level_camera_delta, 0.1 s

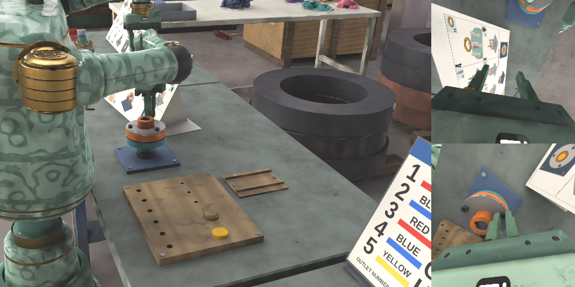R -170 578 1395, 0 100 -1, 27 1 96, 12. L -211 441 1584, 4 100 -8, -92 0 -39, 59. Base. Camera 683, 2 43 90, 100 -4 0

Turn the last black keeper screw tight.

R500499500501556500488 L500500500
